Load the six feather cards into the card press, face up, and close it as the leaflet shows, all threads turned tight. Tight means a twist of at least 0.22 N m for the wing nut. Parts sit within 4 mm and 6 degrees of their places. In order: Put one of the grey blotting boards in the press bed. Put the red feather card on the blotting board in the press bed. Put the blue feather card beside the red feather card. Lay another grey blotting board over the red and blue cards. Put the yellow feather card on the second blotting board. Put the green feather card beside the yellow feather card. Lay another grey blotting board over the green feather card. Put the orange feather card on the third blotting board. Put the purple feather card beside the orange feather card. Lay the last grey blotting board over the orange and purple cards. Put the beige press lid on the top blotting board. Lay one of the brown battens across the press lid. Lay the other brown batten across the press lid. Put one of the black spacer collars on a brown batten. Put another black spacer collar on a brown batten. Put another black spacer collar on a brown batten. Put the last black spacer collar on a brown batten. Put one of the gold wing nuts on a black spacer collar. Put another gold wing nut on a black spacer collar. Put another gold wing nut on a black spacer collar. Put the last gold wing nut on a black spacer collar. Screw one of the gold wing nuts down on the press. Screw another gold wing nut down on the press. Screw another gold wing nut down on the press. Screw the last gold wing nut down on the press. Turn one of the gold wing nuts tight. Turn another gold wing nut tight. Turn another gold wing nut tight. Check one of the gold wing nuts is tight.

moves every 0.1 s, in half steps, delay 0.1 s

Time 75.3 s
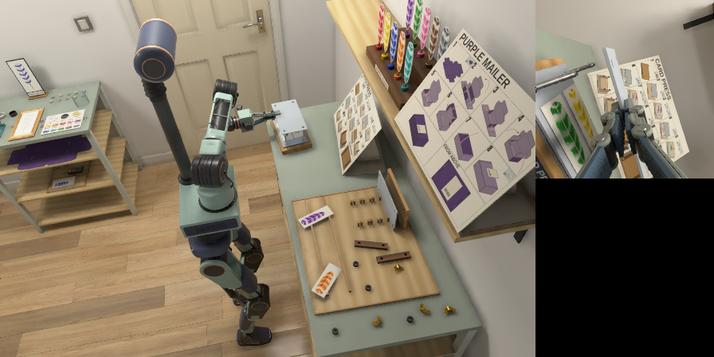C547 R469819643597502524503400496003e427740586

Re490512503
hold
hold
R500504500
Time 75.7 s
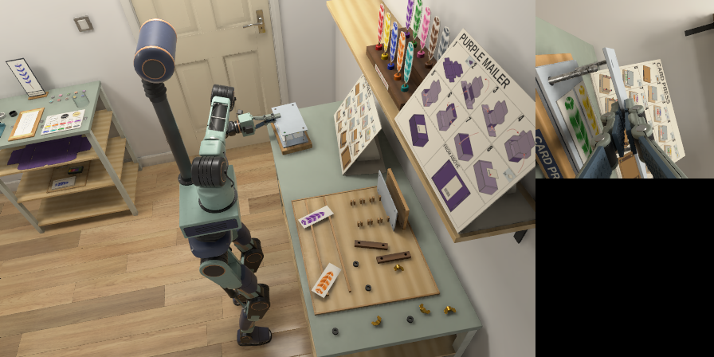C547 R469822643597500525500400500003e423746588

R498510500500498500500
R498512500
R500514498
R500512500
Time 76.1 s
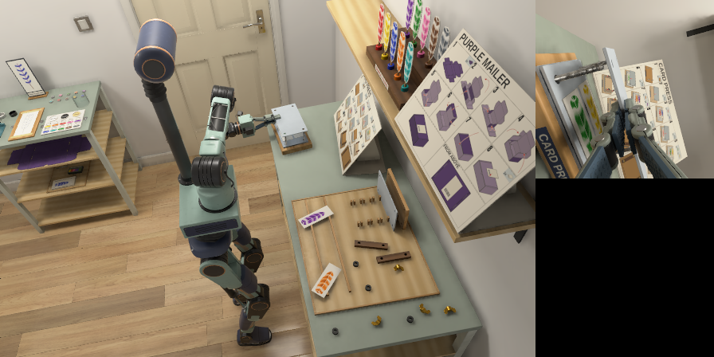C547 R469824643597500526500400500003e422747588

R500510500
R500508500
R500508500
hold
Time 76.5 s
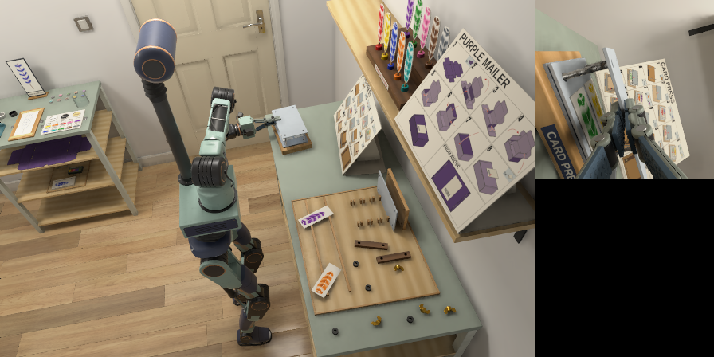C547 R469826643597500526500400500003e422749589

R500502500
hold
hold
R500514500499500506500
R500530500496500512500
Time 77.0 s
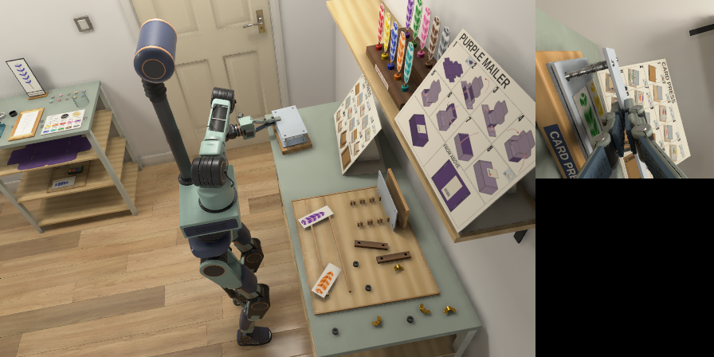C547 R469827643597500526500400500003e422750589

R502536500496500512500
R500532500496500512500
R500518500
R500504500499500504510
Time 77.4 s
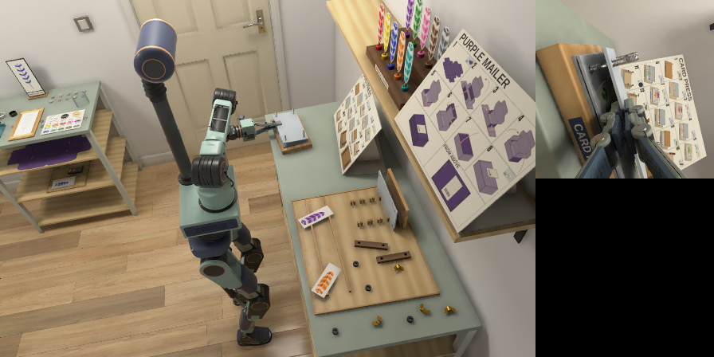C547 R469834643596509525509400502003e423751589

R502496498500500502503
R502492498500500500508
R500494500e508498499
hold
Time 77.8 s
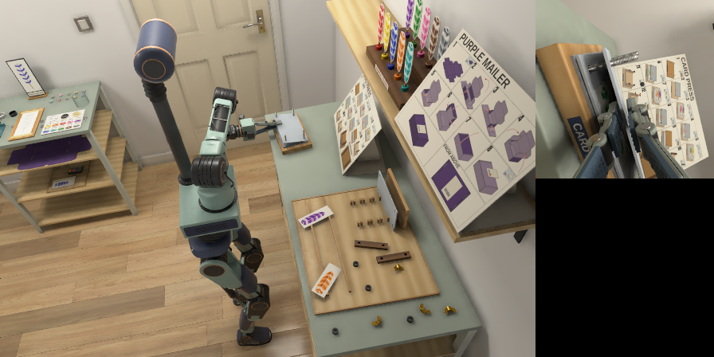C547 R469833643596510526510401502013e424750588

hold
hold
hold
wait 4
R480498495
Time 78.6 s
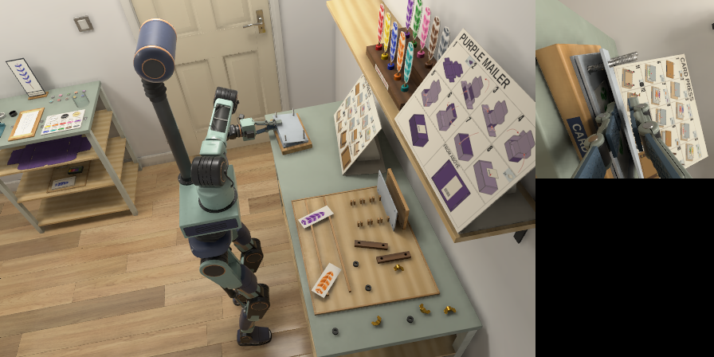C547 R469833643596510525510401502014e425750588

R461496491
R451494487
R455496486
R473498492
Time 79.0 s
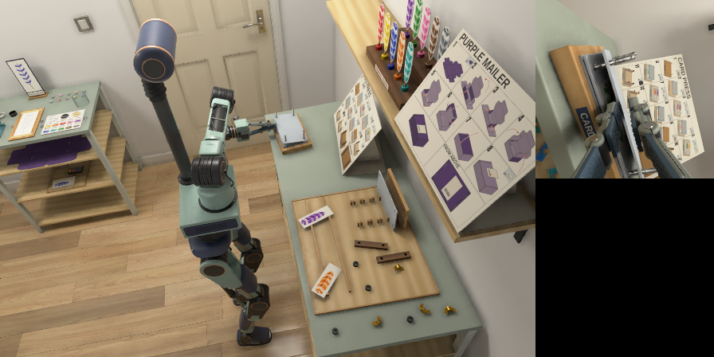C547 R461832641596510526510401502014e421749589

hold
hold
hold
hold
R514486468496502512503
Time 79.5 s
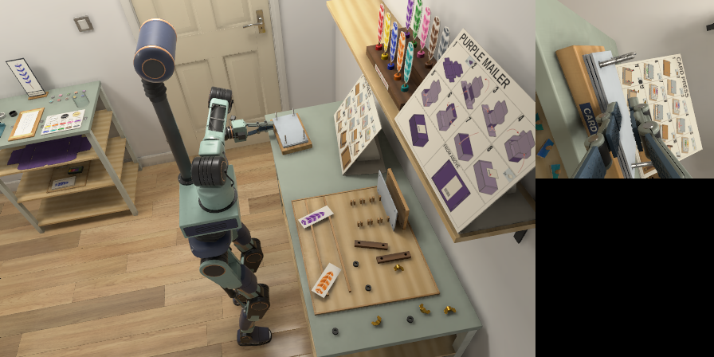C547 R459832640596510525510401502014e419749589

R529472431493504525508e561408478
R541460407492506533500e584378459
R546458395489506537506e589368439
R547458393489508539500e585368421
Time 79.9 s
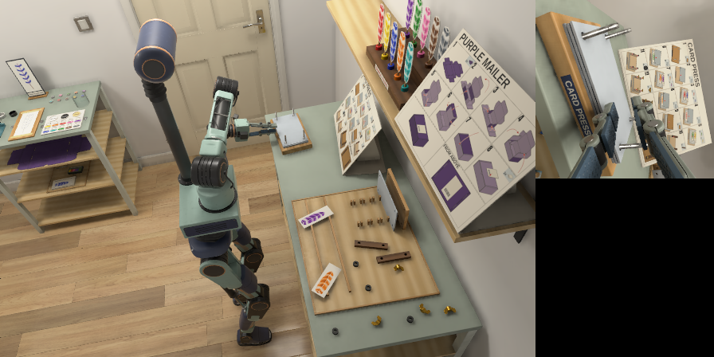C547 R464827628594526523525403506022e430732584

R547456389488508541505e578370399
R545456389489508539500e566374382
R547456387488508541505
R547456387486508541500
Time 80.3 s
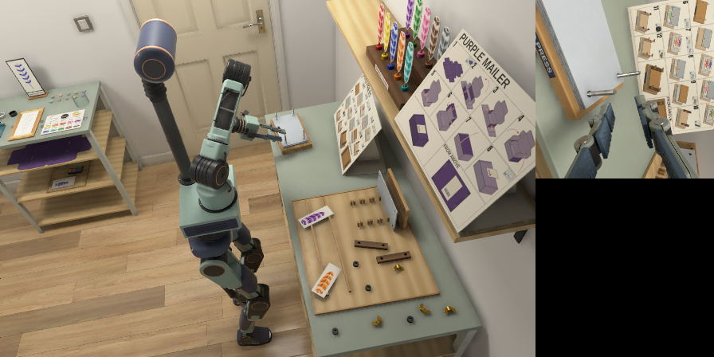C547 R474818605583554516552416512032e447704563

R545458389491512539505
R543458389507532541500
R544458385524554544504
R539464388531568540500
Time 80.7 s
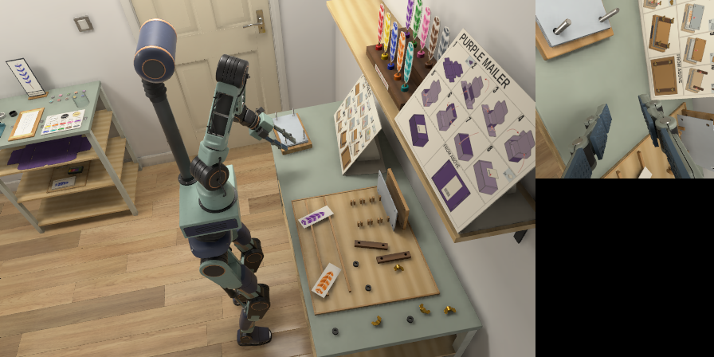C547 R484809580564577506577436506041e447681529

R539468392529576538505
R537476392525582536500
R536484384522588535505
R528504381514588532500
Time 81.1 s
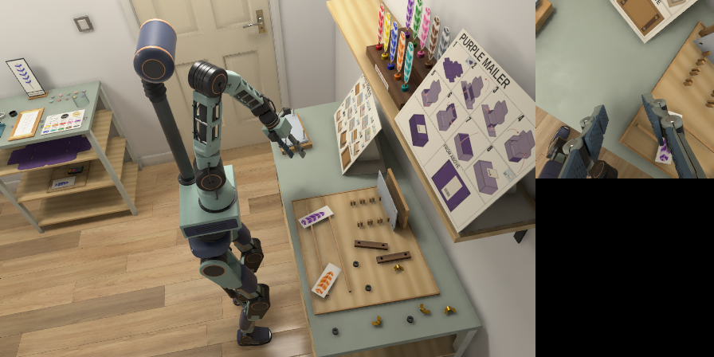C547 R493802555539592497578465449050e434672508

R522520378508592531505
R518528377502594531500
R516530379496592528505
R516532379489592525500
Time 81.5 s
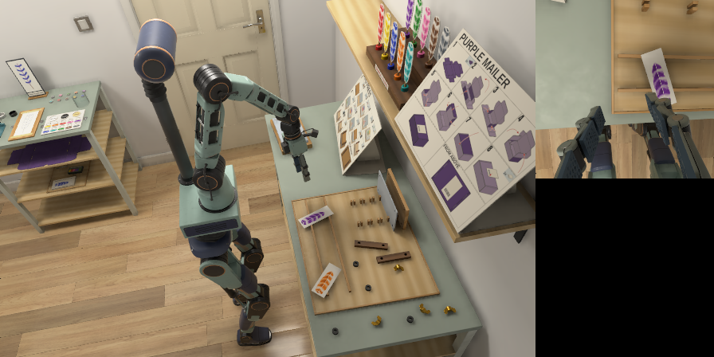C547 R499804529510599488533485407060e440673502

R518532383483590518500
R518534383483588506500
R518534381485584492500
R518532383484582484500
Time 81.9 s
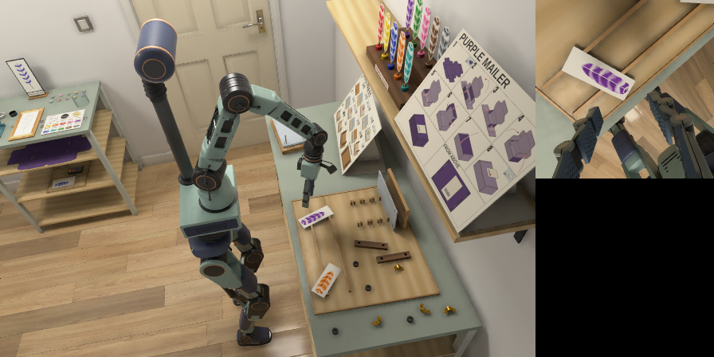C547 R503812502485597482467478408064e456679496

R520534380482584481500
R522534384484582484500
R522532384484582484500
R522532384484582482500
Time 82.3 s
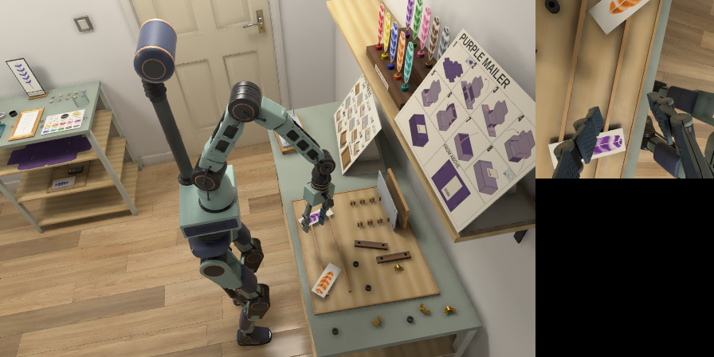C547 R507819476484597482417477450064e463683490

R522534382484584482500
R522534384484582484500
R523532388484578484500
R519526406488566486500
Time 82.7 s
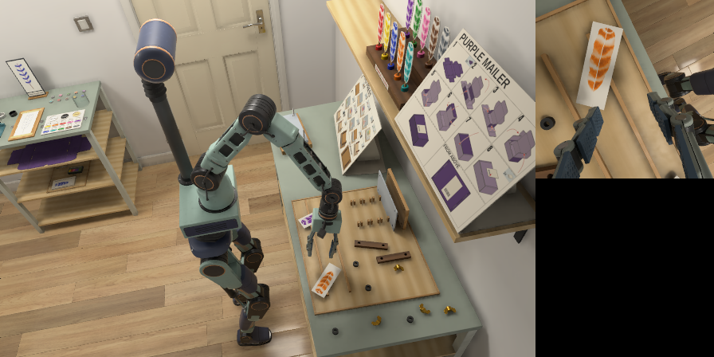C547 R511827450484597482402486512064e472690483

R514520429489550488500
R507510461493528493500
R504504488
hold
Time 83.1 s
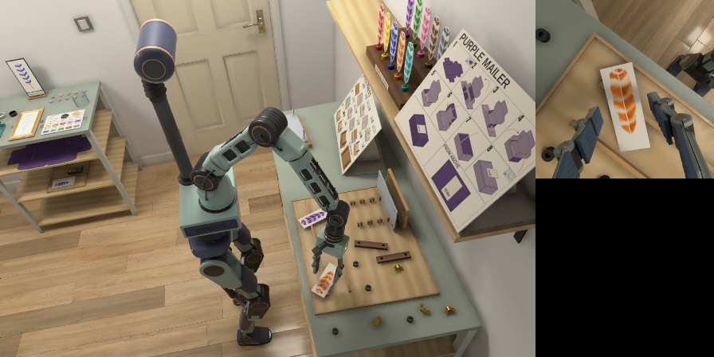C547 R514831433484597481413496550064e477696478

R500500502
R500502500500500500500
R502518500497502510500
R504536501493504519500
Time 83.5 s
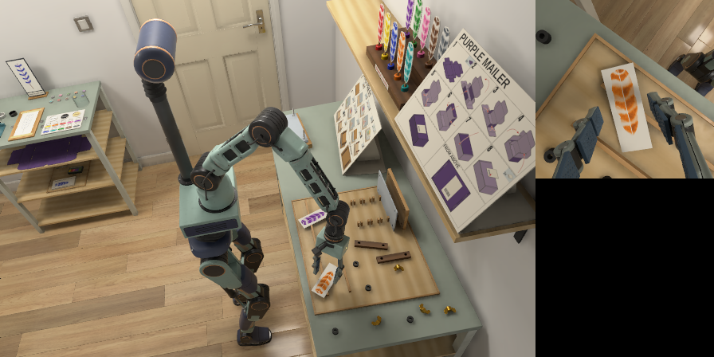C547 R514831433485597481414496550064e477697478

R504544501494504517500
R498538500497504510500
R494522501
R498508500500500502500
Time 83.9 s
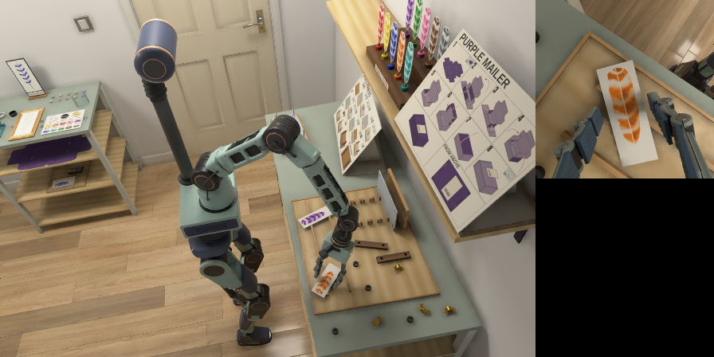C547 R514840433473594478416488553064e486706480

R500500500
hold
R500500500500500500481
hold
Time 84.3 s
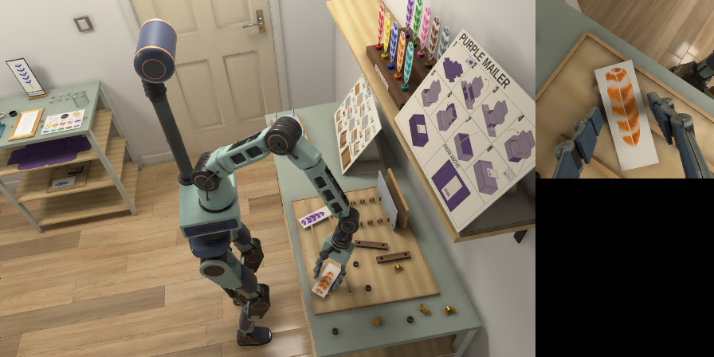C547 R514841433472593478416487553064e487707480

hold
hold
hold
hold
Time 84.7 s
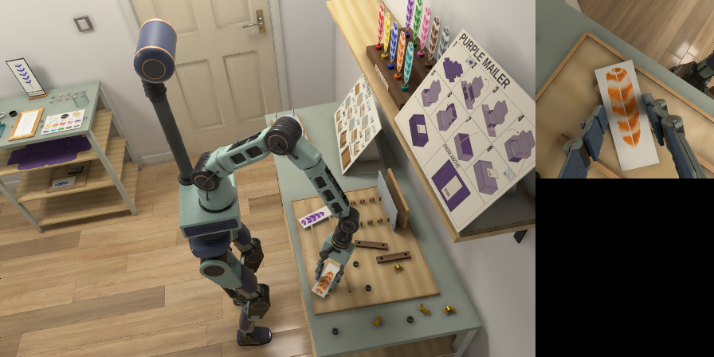C547 R514841433472593478416487553050e487707480

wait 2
R499464510498504498500
R497430526498512498500
R487428565496524497500
R481450598494534497500
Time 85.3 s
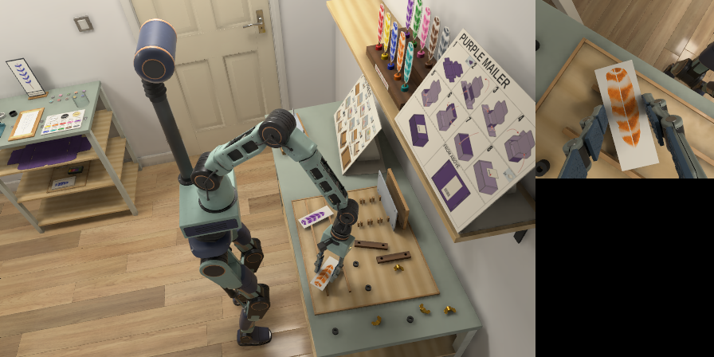C547 R513831438473594479420490559050e483702482

R478468616494538499500
R475478626496540499500
R477486626496540497500
R477488626496542497500
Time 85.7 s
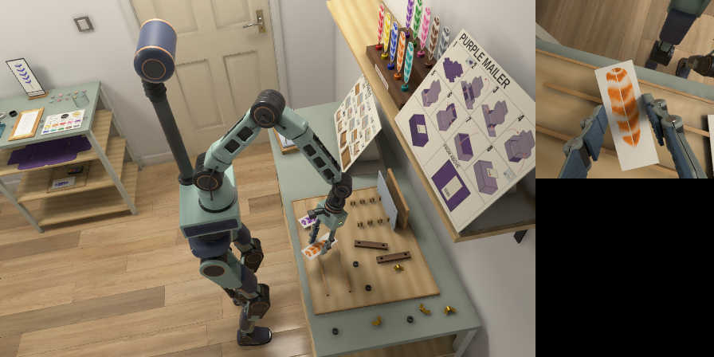C547 R509824463469594483439495579050e477693495

R475490626496542497500e478484556
R477492626496540497500e476484555
R477492626496540497500e475486549
R477494624498540498500
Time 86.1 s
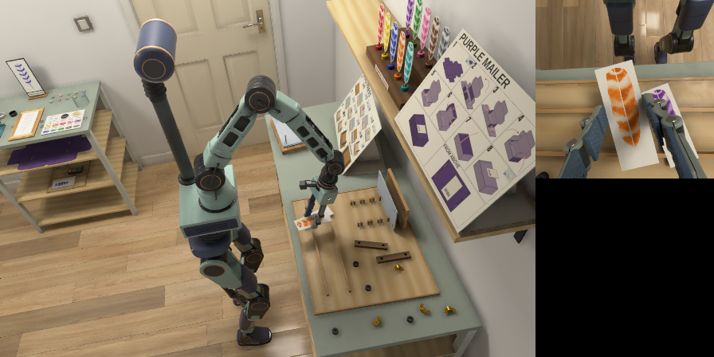C547 R504822491468594489466500594050e472689508

R478492622499538496500
R477492626499540496500
R477492624499540496500
R477492626498540498500
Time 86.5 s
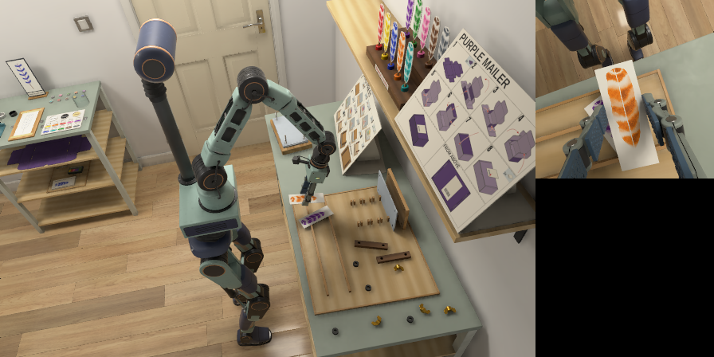C547 R499820519469595497496502600050e465686517

R477492624498540498500
R479492626499540496500
R479490624499540496500
R477490624501540496500
